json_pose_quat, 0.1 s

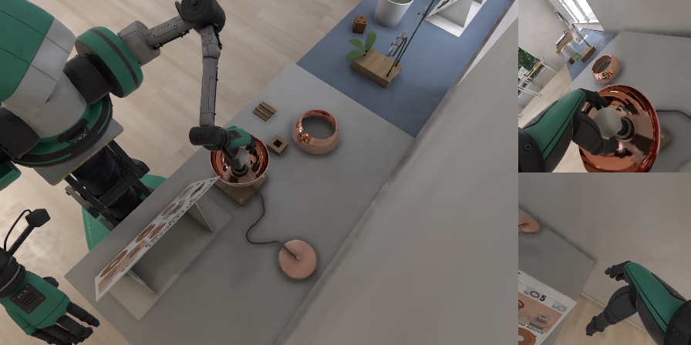R 501 -264 375, 1 0 -100, 100 0 1, 96, tips 15 -12 123, 21 106 124, 4 106 125, -13 107 122, -28 104 102. L 458 292 178, 0 -1 -100, -18 -98 0, 65, tips 15 -6 124, 24 -86 125, 6 -87 125, -10 -41 61, -22 -39 55. Base. Camera 790 -115 1100, -24 39 -89, 78 63 6
{"right": {"position": [0.501, -0.264, 0.375], "rotation": [0.000, 0.707, 0.707, 0.004], "gripper": 0.096, "thumb": [0.015, -0.012, 0.123], "index": [0.021, 0.106, 0.124], "middle": [0.004, 0.106, 0.125], "ring": [-0.013, 0.107, 0.122], "little": [-0.028, 0.104, 0.102]}, "left": {"position": [0.458, 0.292, 0.178], "rotation": [0.003, 0.996, -0.090, 0.001], "gripper": 0.065, "thumb": [0.015, -0.006, 0.124], "index": [0.024, -0.086, 0.125], "middle": [0.006, -0.087, 0.125], "ring": [-0.010, -0.041, 0.061], "little": [-0.022, -0.039, 0.055]}, "base": [0.000, 0.000, 0.000]}

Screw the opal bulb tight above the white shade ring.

{"right": {"position": [0.500, -0.264, 0.375]}, "left": {"rotation": [0.005, 0.986, 0.167, -0.002], "ring": [-0.010, -0.040, 0.065], "little": [-0.022, -0.040, 0.058]}}
